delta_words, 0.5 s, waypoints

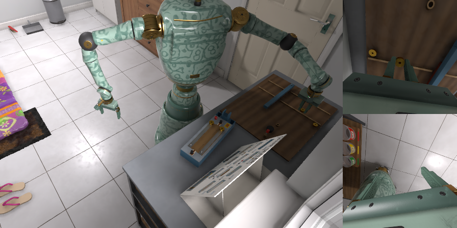R -354 1116 1016, 0 100 0, -94 0 34, 110. L 765 917 905, 1 100 -1, -65 1 76, 23. Base. Camera 1798, 2 73 68, 100 -3 0

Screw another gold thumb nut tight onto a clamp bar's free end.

R right 0 L left 77 up 46 away 37 tipleft 1 close 23 B500500500
